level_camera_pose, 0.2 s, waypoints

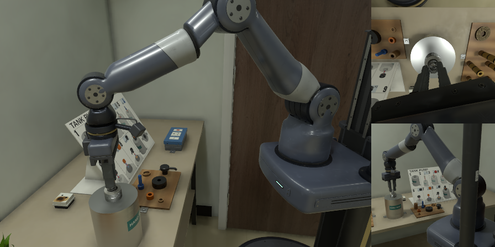R -192 340 500, 0 100 0, 14 0 -99, 20. Base. Camera 532, -1 37 93, 100 2 0
R452585375500600500514500401020 B500500500

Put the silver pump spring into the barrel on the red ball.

R452589375500600500514500401018
